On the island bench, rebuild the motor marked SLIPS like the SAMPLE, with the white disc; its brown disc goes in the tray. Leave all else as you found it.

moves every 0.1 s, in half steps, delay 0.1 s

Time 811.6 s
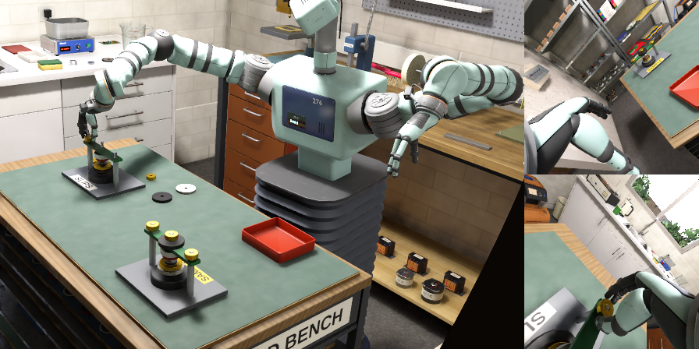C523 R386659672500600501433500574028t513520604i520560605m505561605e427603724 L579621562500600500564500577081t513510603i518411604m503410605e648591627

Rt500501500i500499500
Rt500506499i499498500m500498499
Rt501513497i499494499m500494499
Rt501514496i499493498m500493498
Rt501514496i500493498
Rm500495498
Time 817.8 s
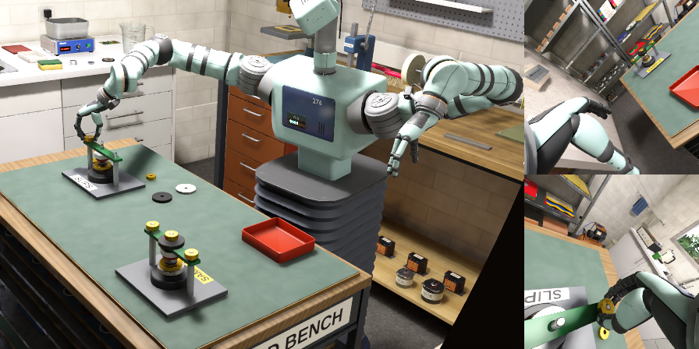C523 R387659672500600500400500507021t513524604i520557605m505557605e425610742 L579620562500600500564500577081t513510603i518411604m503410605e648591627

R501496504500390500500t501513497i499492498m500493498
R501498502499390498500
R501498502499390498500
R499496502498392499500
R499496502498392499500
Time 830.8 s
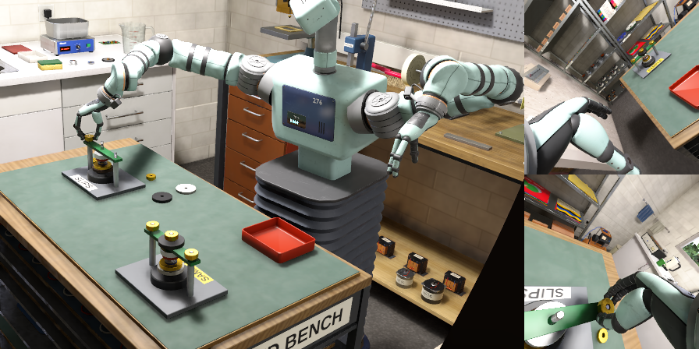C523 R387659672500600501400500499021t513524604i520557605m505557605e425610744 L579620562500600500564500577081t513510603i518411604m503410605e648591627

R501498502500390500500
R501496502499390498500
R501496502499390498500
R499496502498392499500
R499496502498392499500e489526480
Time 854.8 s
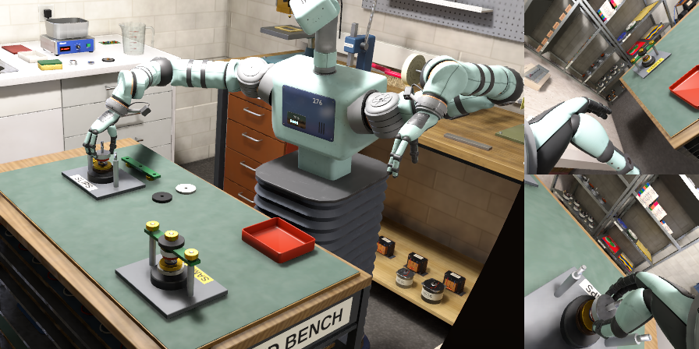C523 R398665659499600499426498433038t513513605i520563605m505564605e424629750 L579621562500600500564500577081t513510603i518411604m503410605e648591627

Ri500494499m500495499
Rt500507499i500496500m500496500
hold
Rt500508499
R500492500
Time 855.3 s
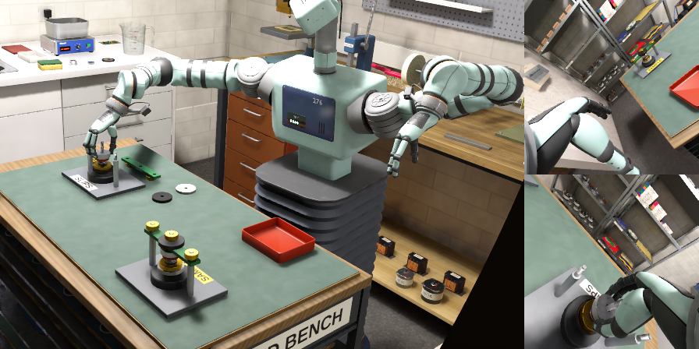C523 R398665659499600499426498433037t513514604i520563605m505564605e424629750 L579620562500600500564500577081t513510603i518411604m503410605e648591627

R500482500
R501468502
R501456502t500510499i499496499m500496499
R502452501t500509499m500497499
R502450501i499497499
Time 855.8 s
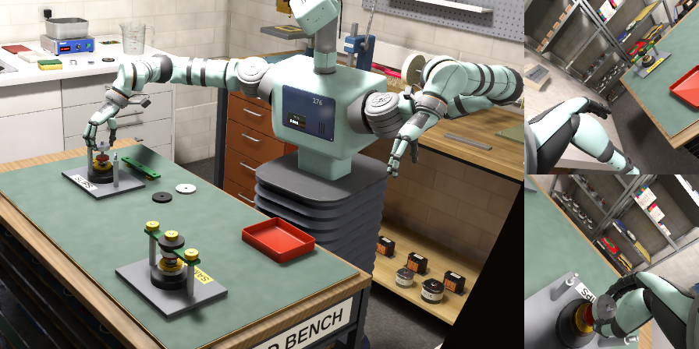C523 R398658659499600499426498433037t513514604i520563605m505564605e424627749 L579620562500600500564500577081t513510603i518411604m503410605e648591627

R510452501t501509499
R525456499t501510499i500496500m500496499
R549466498t501511499i500495500m500495499
R575484493t501511498
R595494491i499494499
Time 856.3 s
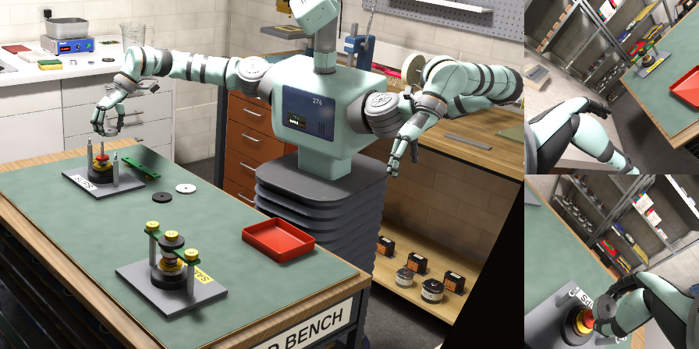C523 R406648658498600499426498433037t512514605i520563606m506564605e424621748 L579620562500600500564500577081t513510603i518411604m503410605e648591627

R605498490
R605510490
R599530490
R581554493
R557580496
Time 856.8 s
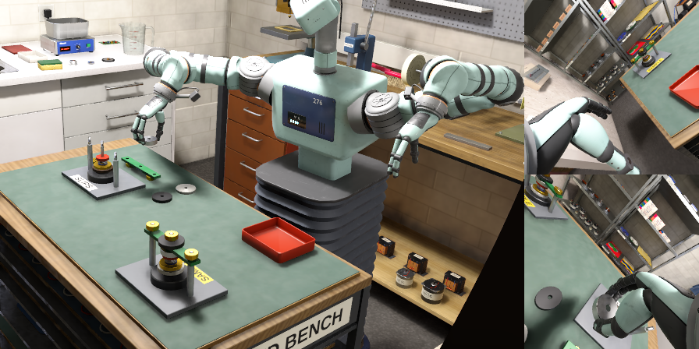C523 R433653655498600499426498433036t512514604i520563605m506564605e423620741 L579621562500600500564500577081t513510603i518411604m503410605e648591627

R532596499
R512602502t501509499i499496499
R503590503t501510499i499495499
R501570504m499494498
R501548502t502511498
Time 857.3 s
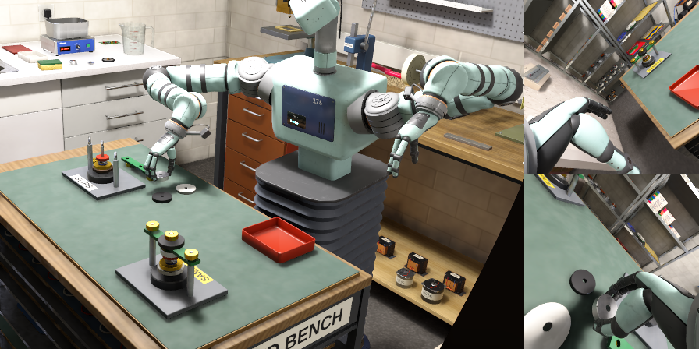C523 R439678655499600499426499433037t512514604i520563605m505564605e424634738 L579621562500600500564500577081t513510603i518411604m503410605e648591627

R501530502t501508499i500496500m500496499
R501514502t500504500i500498500m500498500
Rt499500500i500499500m501500500
Rt499499500i500501500m500501500
Rt500499500i500502500m500502500
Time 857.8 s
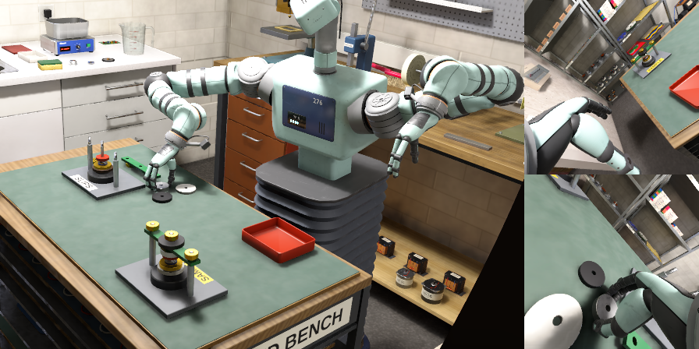C523 R439685655499600499426499433038t513513605i520563606m505564605e424639739 L579621562500600500564500577081t513510603i518411604m503410605e648591627

Rt500498500i500503500m500503500
Rt500497500i500503500m500503500
Rt500492500i500507500m500507500
Rt500491500
Rt500492500m500504500
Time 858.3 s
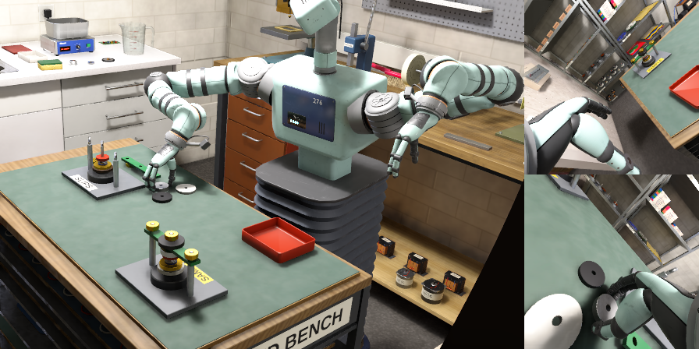C523 R439685655499600499426499433051t513507605i520570606m505571605e424639739 L579621562500600500564500577081t513510603i518411604m503410605e648591627

hold
Rt500501500
hold
Rt500503500
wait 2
R499486502
R499470502
R501442502
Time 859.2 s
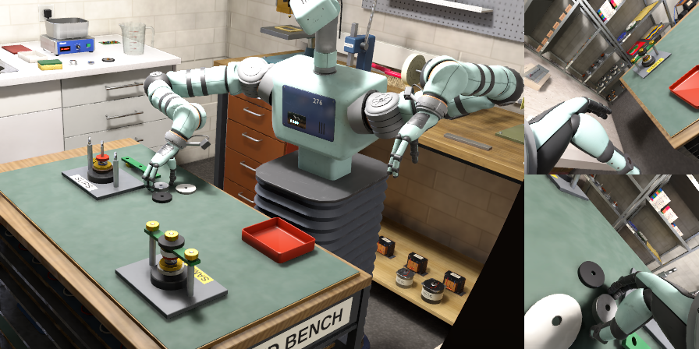C523 R439683655499600499426498433053t513506605i520572606m505572605e424637739 L579621562500600500564500577081t513510603i518411604m503410605e648591627

R501416502t500502500i500498500m500497500
R498402501i500499500m500499500
R491396503t500507500i499497500m500497500
R471400506t500501500i499500500m500499500
R447414509t500504500i500498500m500497500
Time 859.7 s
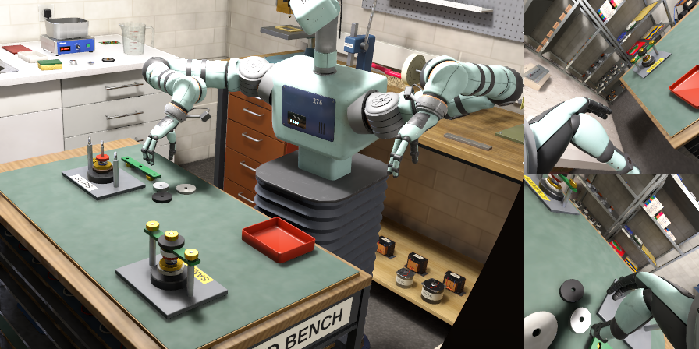C523 R438662655498600499426498433050t513508605i520570606m505571605e423625738 L579621562500600500564500577081t513510603i518411604m503410605e648591627

R421440512t500499500i500499500m500499500
R404466513
R395484514m500501500
R395494514
R408500514
